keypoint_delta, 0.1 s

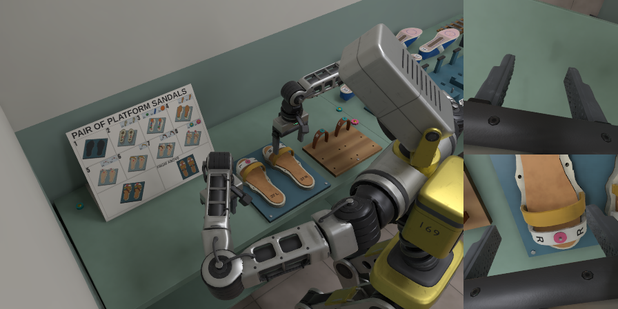R 166 966 1034, -1 100 0, -83 0 -56, 96. L -49 960 736, 0 100 0, -81 0 -59, 56. Base. Camera 1060, -2 70 72, 100 3 0

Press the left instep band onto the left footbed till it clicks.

R545486530502499500502500501 L500500500500500500500500500 B500500500
